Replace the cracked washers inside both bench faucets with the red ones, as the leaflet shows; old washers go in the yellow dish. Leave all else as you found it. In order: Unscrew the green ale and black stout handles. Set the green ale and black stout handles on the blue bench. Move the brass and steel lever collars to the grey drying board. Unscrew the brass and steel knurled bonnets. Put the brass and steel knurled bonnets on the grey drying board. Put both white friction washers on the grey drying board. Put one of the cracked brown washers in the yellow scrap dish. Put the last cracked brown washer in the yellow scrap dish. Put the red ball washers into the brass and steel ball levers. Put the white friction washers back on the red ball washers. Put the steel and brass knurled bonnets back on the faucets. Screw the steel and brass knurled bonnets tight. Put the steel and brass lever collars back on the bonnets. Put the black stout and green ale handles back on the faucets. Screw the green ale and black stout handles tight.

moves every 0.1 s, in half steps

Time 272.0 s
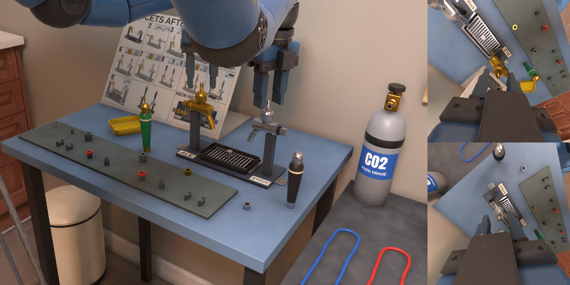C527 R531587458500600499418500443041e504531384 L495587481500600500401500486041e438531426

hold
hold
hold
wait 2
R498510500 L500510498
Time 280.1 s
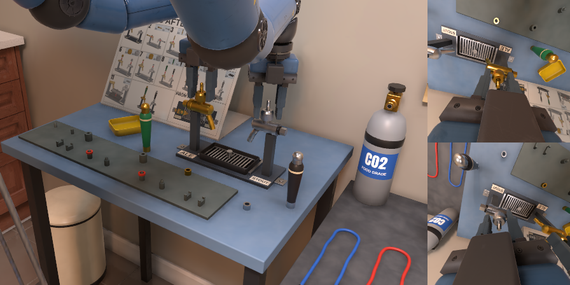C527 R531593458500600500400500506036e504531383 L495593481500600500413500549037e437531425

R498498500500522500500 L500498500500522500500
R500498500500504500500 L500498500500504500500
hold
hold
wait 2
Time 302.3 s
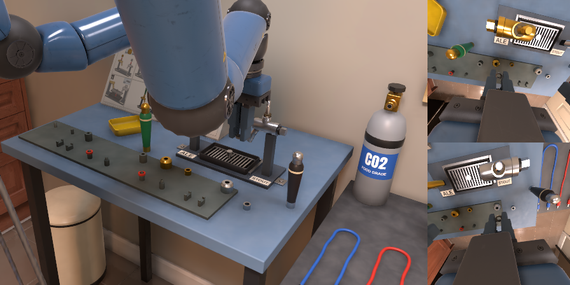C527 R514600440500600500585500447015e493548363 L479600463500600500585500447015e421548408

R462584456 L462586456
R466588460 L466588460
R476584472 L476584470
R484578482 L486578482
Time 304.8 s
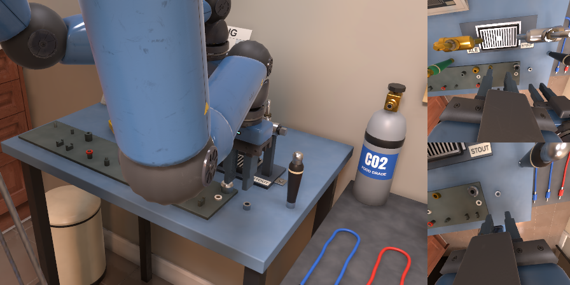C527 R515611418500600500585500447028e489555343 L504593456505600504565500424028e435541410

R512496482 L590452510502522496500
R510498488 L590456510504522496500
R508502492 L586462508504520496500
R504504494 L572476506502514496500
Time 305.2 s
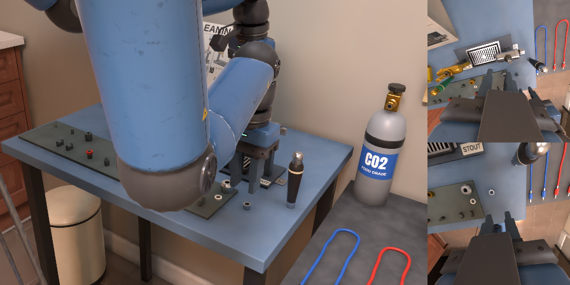C527 R518611415500600500585500447028e489556341 L524583458508600505552500415028e450527415

R502502496 L554494506502508498500
R500502498 L528514502
L508528500
R498502500 L500528500500500498500
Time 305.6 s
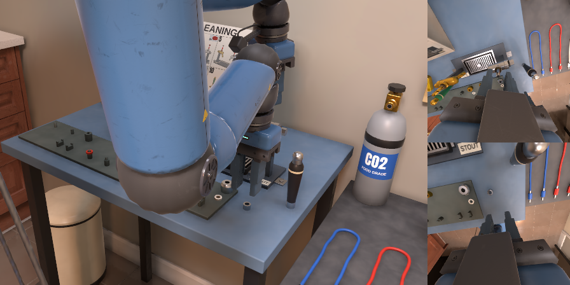C527 R518611415500600500585500447028e489556340 L531586459509599505549500413028e456519417

L498518500
L498512500
L500508500
hold
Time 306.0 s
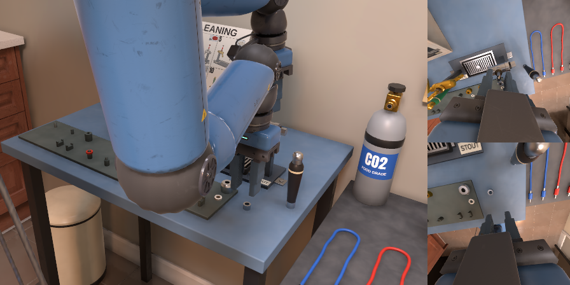C527 R518612415500600500585500447028e489556340 L531589459510599505549500413028e456519417

hold
hold
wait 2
L500508500
L498514498
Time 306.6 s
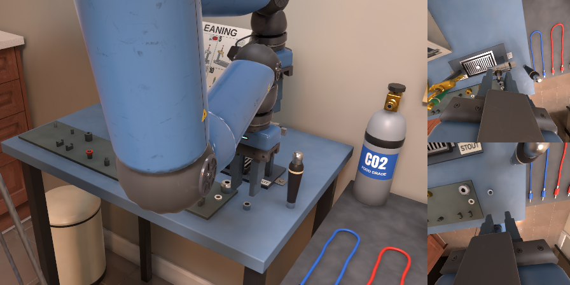C527 R518612415500600500585500447028e489556340 L531590459510599505549500413028e457519417

L500514498
L500514500
hold
hold
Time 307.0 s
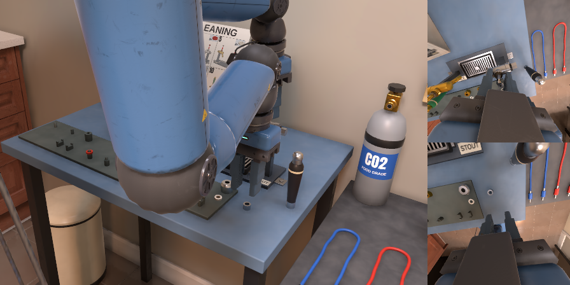C527 R518612415500600500585500447028e489556340 L531592459510599505549500413028e457518417

L500498500500500500472
hold
hold
hold
hold
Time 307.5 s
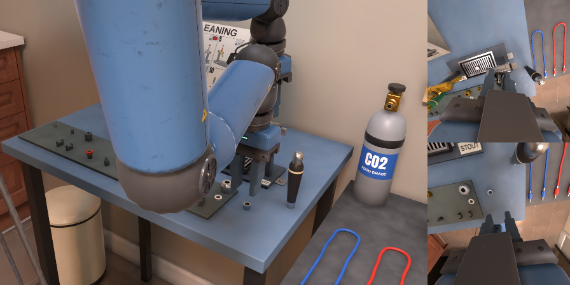C527 R518612415500600500585500447028e489556340 L531592459510599505549500413015e457518417

hold
hold
hold
L500480500
L500460500
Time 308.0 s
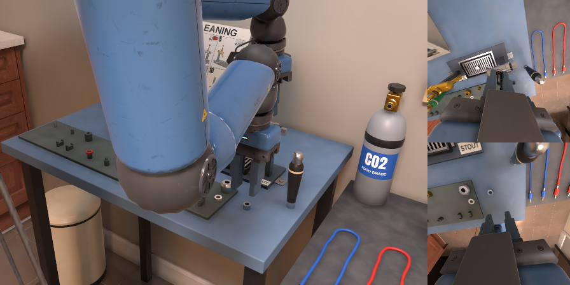C527 R518612415500600500585500447028e489556340 L531591459510599505549500413014e457519417

L498452500
L492454502
L474462514500498500500
L454470528500494500500
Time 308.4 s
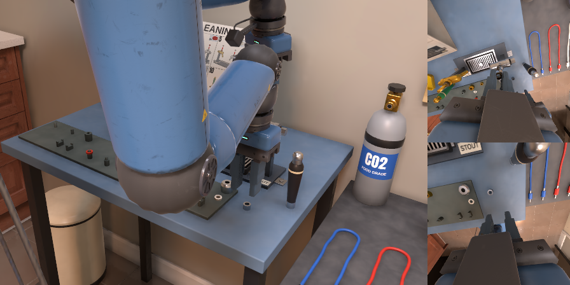C527 R518612415500600500585500447028e489556340 L529581460510599506549500413014e454522417

L432480542500486500500
L418486550502480498500
L412494554502478498500
L412498554502480500500
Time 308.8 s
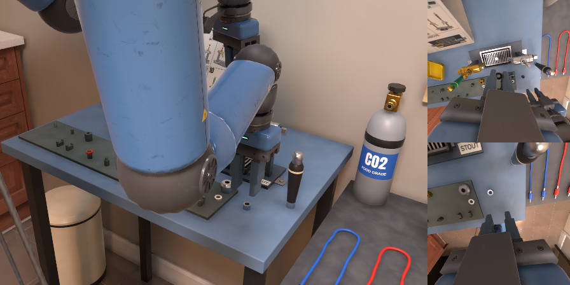C527 R518612415500600500585500447028e489556340 L512577471511599508561500420014e442532419

L414504552502484500500
L414510552502484500500
L416516552502484500500
L416520552502484500500
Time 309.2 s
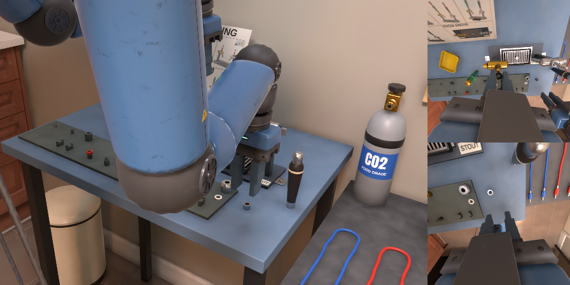C527 R518612415500600500585500447028e489556340 L493579483510599510570500429014e432538421

L418528552502484500500
L418534550502484500500
L422540548502484498500
L424548546502484498500
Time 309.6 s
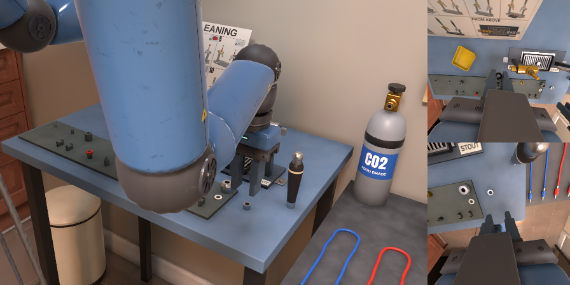C527 R518612415500600500585500447028e489556340 L475587494509599512578500438014e422541423

L428552546502484500500
L430558542502482500500
L432562542502480498500
L434564540502480498500
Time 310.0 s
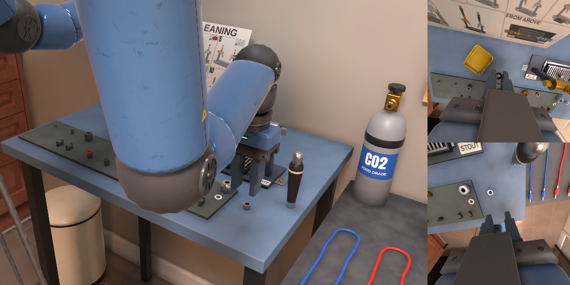C527 R518612415500600500585500447028e489556340 L459600504509599515586500449014e416542425

L440566536502482498500
L448568532502486500500
L462558522502490500500
L478546512502494500500
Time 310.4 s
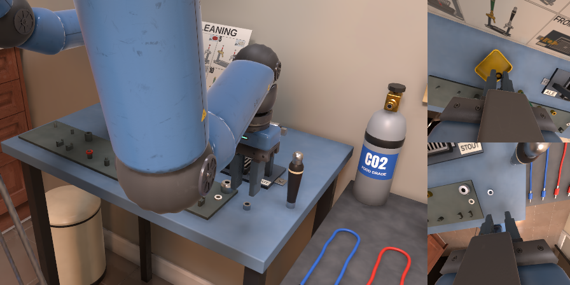C527 R518612415500600500585500447028e489556340 L448615511508598516591500459014e412541429

L490530506502496500500
L496518502
L500510500
L500506500500498500500
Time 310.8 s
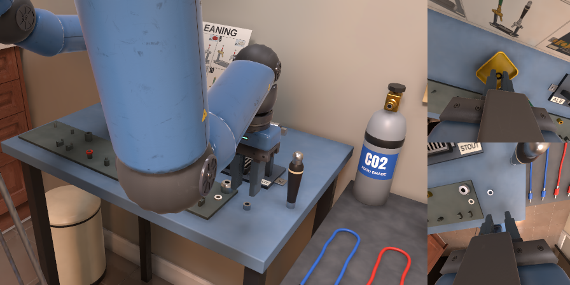C527 R518612415500600500585500447028e489556340 L446620512507598517592500461014e412540431

hold
hold
hold
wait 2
L506510502502502498500
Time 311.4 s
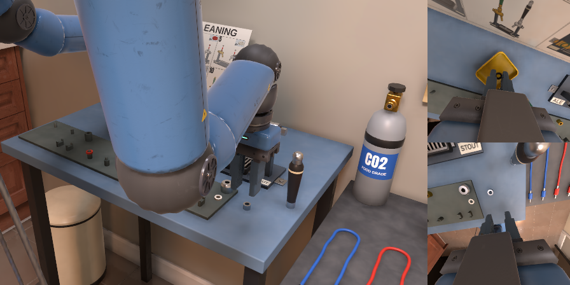C527 R518612415500600500585500447028e489556340 L446620512507598517592500462014e412539431

L512522504504502498500
L508530502
L502530500
L500524500
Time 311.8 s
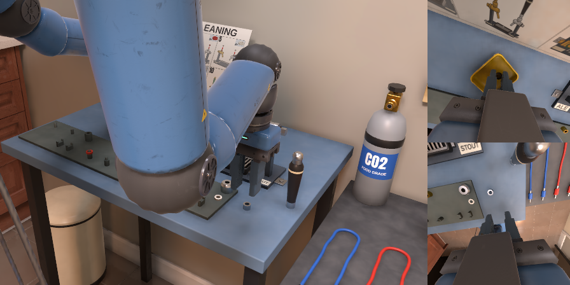C527 R518612415500600500585500447028e489556340 L448626512508598519592500461014e414537434

L500516500502500500510
L500508498500500500507
hold
hold
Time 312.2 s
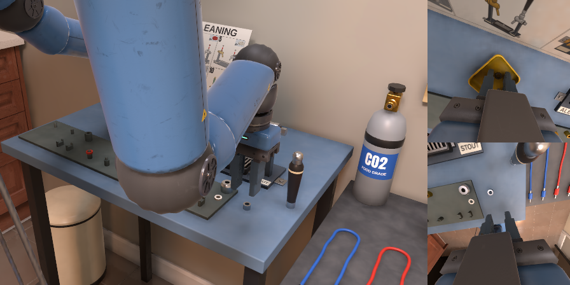C527 R518612415500600500585500447028e489556340 L448628512508598519592500461024e415535435

hold
hold
hold
hold
L500480502
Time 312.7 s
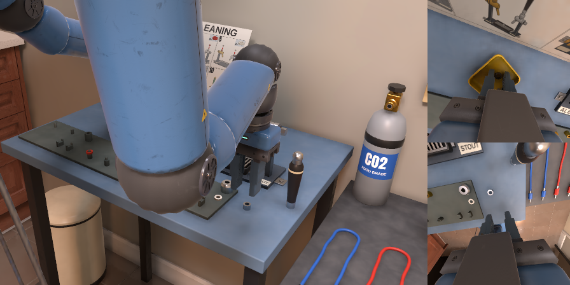C527 R518612415500600500585500447028e489556340 L448628512508598519592500461021e415535435

L502456500500502500507
L512440490
L526430480498502502500
L542422472494504504500
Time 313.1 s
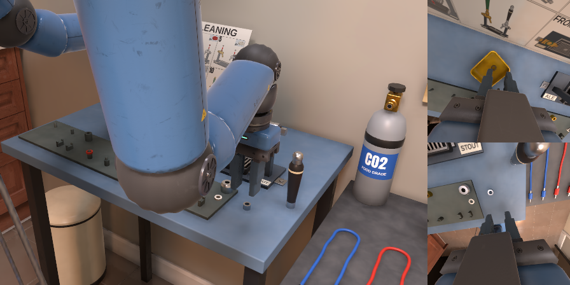C527 R518612415500600500585500447028e489556340 L452614510508598518591500459028e414541429

L554420464492506504500
L558422462492508504500
L560426460490508504500
L564426458490506504500
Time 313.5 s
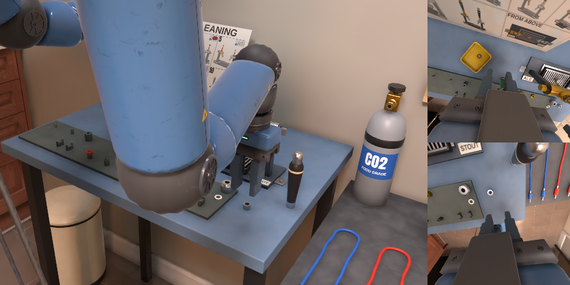C527 R518612415500600500585500447028e489556340 L465597501506599511589500455028e419540426

L566428458492506504500
L568434456492508506500
L572440452490508504500
L576456450492506504500
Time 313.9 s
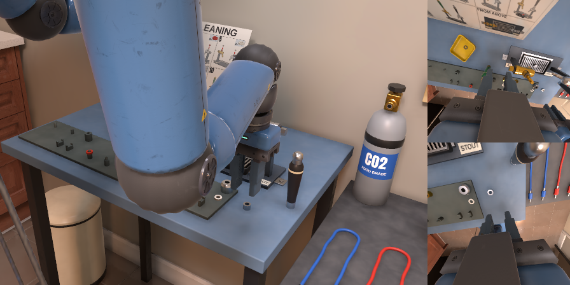C527 R518612415500600500585500447028e489556340 L480583491503600505586500450028e427536427

L578472450494504504500
L570492454494504502500
L558510462494504502500
L534524478496504502500
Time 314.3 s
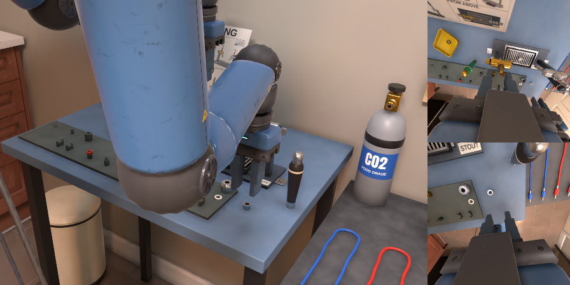C527 R518612415500600500585500447028e489556340 L495583481500600501585501447028e437531426

L510530492498502500500
L500528500
L498522500
L500512500
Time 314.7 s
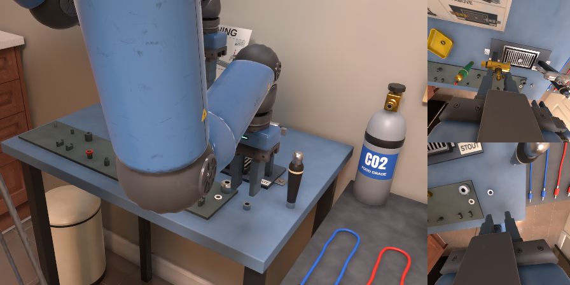C527 R518612415500600500585500447028e489556340 L495588481500600500585500447028e438531425

L500506500
L500502500
hold
hold
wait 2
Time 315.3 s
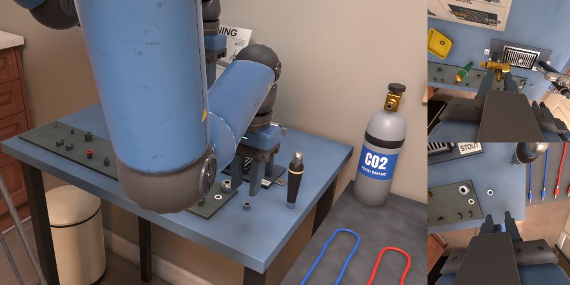C527 R518612415500600500585500447028e489556340 L495589481500600500585500447028e437531425

L500506500
L500514500
L500514500
L500512500
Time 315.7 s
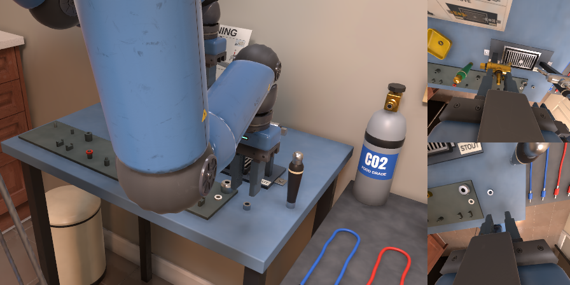C527 R518612415500600500585500447028e489556340 L495591481500600500585500447028e438531425

L500508500
hold
hold
L500498498500500500472
hold
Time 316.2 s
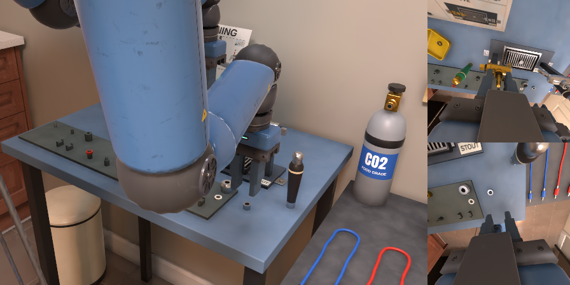C527 R518612415500600500585500447028e489556340 L495592481500600500585500447028e438531425

hold
hold
hold
hold
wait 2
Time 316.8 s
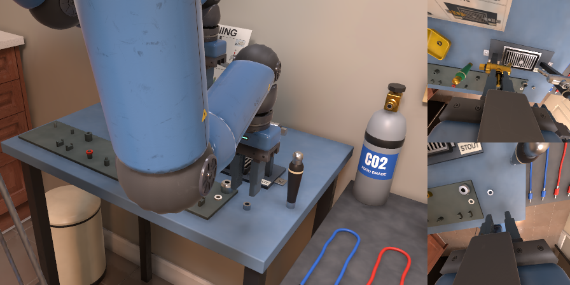C527 R518612415500600500585500447028e489556340 L495592481500600500585500447015e438531425

L500478500
L500458500
L498448500
L494450502
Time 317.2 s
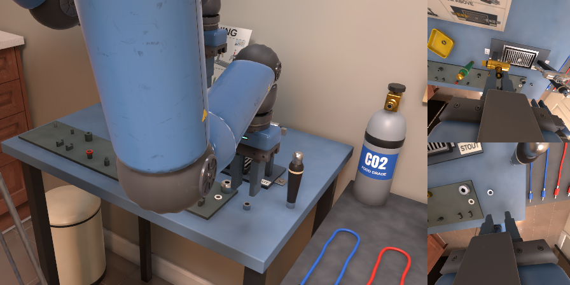C527 R518612415500600500585500447028e489556340 L495585481500600500585500447015e437531425

L480468512500498500500
L460490522502496500500
L440518532504494498500
L426538540506492496500
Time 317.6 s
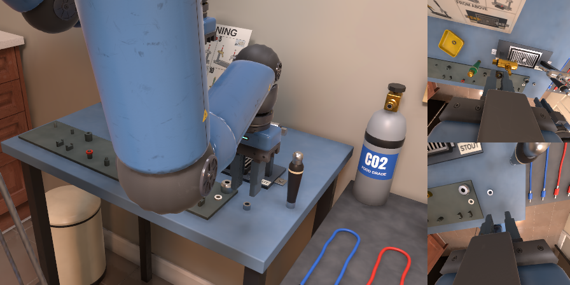C527 R518612415500600500585500447028e489556340 L487582486501600502586500449015e433534426

L420552542506490496500
L422558542506490498500
L424560540506492498500
L426562538506494498500
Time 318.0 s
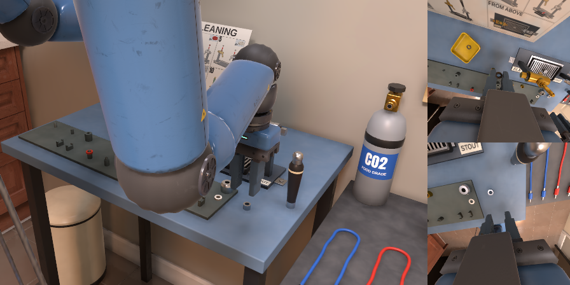C527 R518612415500600500585500447028e489556340 L469595495503600506589500455015e422539426

L428564540506492498500
L428564540506492498500
L428562538506492498500
L432560536506492498500
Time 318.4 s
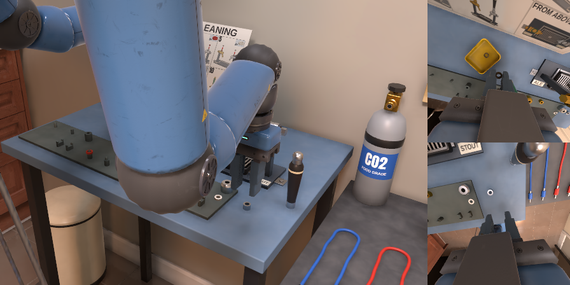C527 R518612415500600500585500447028e489556340 L453609504504599510592500461015e415541427

L446550528
L460538520
L476526512
L488516506
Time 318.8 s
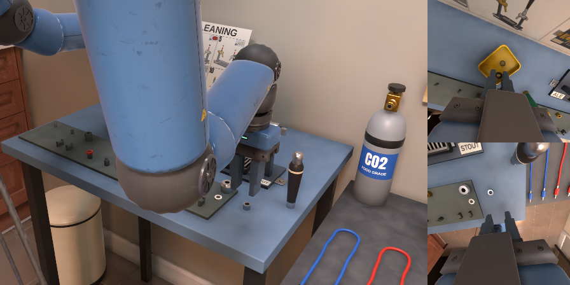C527 R518612415500600500585500447028e489556340 L444619509505599512593500462015e412540431

L494508502
L496504502
hold
L500500500
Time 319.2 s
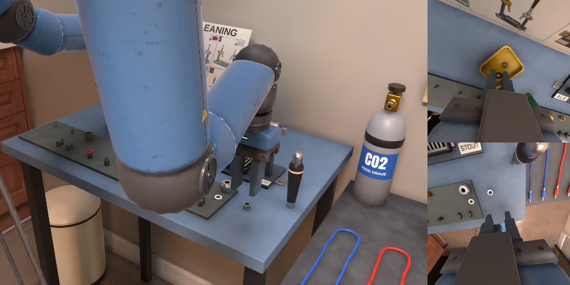C527 R518612415500600500585500447028e489556340 L443620510505599512593500462015e412539432

hold
hold
hold
L500520500
L500540500500498500500
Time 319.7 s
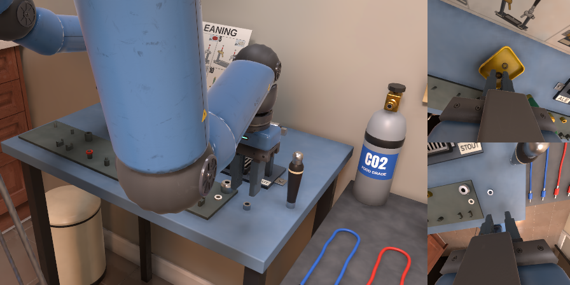C527 R518612415500600500585500447028e489556340 L443623510505599512593500463015e412539432

L500540500
L500530500500500500510
L500514500500500500506
hold
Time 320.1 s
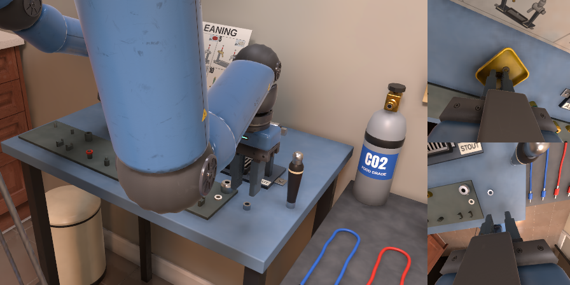C527 R518612415500600500585500447028e489556340 L443629510504599512593500463020e414535436

hold
L500500498
hold
hold
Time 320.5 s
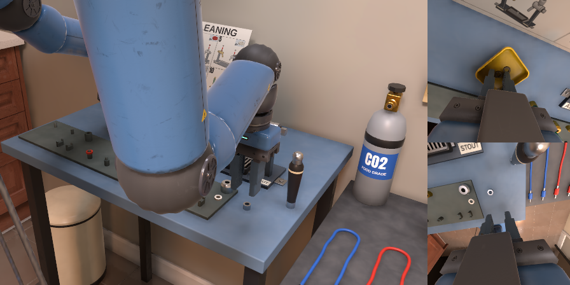C527 R518612415500600500585500447028e489556340 L443629510504599512593500463021e414535436

hold
hold
hold
R482496510 L500482500
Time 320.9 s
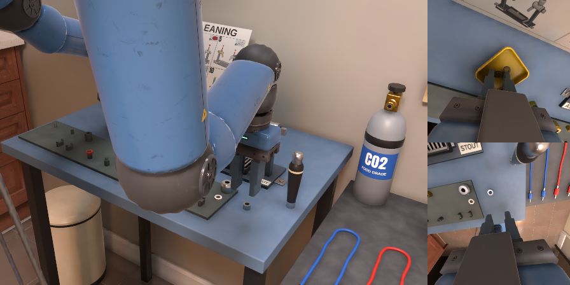C527 R517612415500600500585500447028e489556340 L443628510504599512593500463021e414535436

R460494522 L500462498500500500507
R434498538 L496458486500502500500
R416504548 L490464468498504500500
R408510552 L482474438494508502500
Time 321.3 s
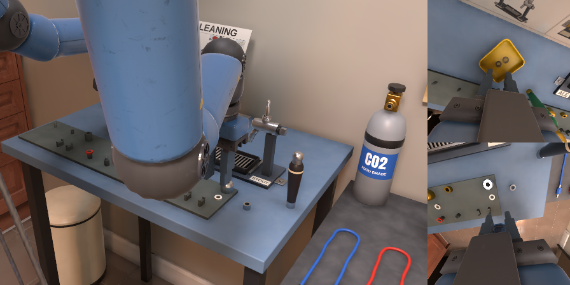C527 R502612424500600500585499447028e487555345 L442620505504599511592500461028e410542428

R408512554 L476482414492512504500
R408514552 L474492402492514504500
R408516552 L475500400492512504500
R410518552 L476504402490514504500
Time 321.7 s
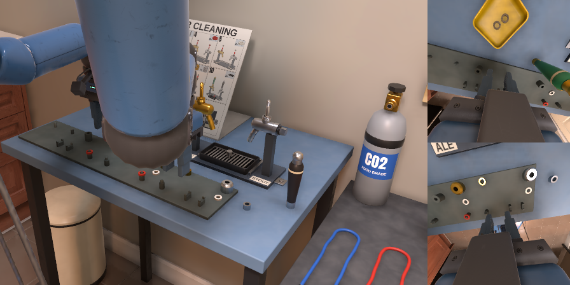C527 R482616436501600500585499447028e483552355 L436618484502600505588500452028e404552410

R412518552 L476506408490514504500
R428516542 L480508428492510504500
R446514532 L486508450
R466512520 L492506468
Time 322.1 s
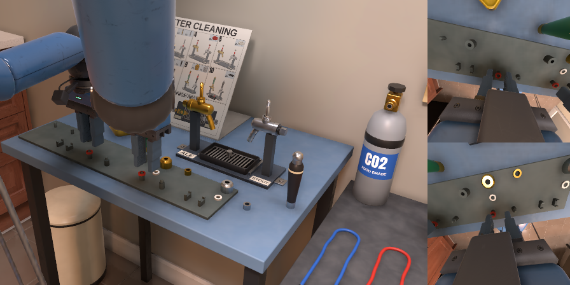C527 R467619445501600500585499447028e477547366 L432620470500600500585500447028e399556398

R482508512 L496506480
R492506506 L498506490
R496504502 L500504496
hold
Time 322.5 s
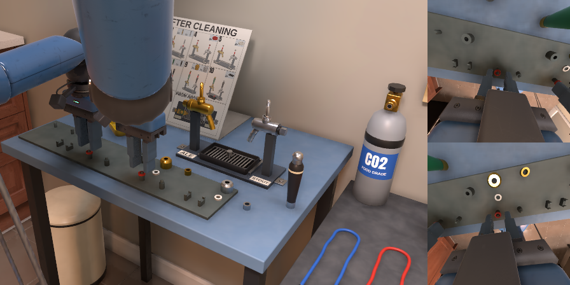C527 R465621446500600500585500447028e476545368 L432621468500600500585500447028e398556395

hold
L500500500
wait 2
R498508500 L498508500
R498516500 L494516500
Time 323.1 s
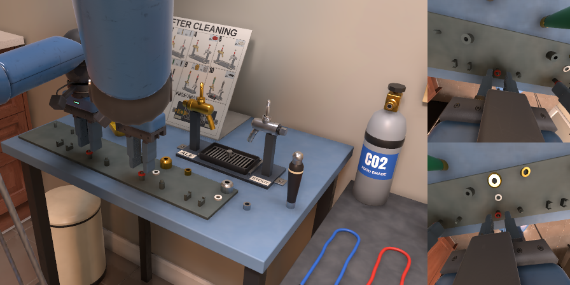C527 R465621446500600500585500447028e476545369 L432622468500600500585500447028e398556395

R498518502 L496518500
R498516502 L498514500
L500508500
hold
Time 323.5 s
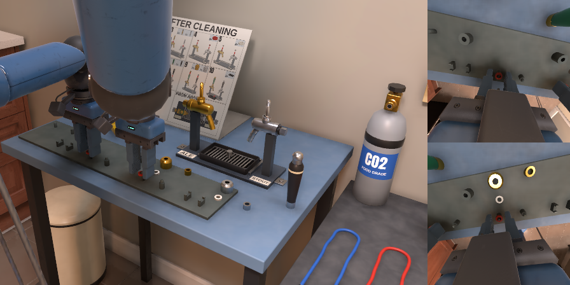C527 R465625446500600500585500447028e475544370 L431625468500600500585500447028e398556395

R500500498
R500500498500500500472 L500498498500502500472
hold
hold
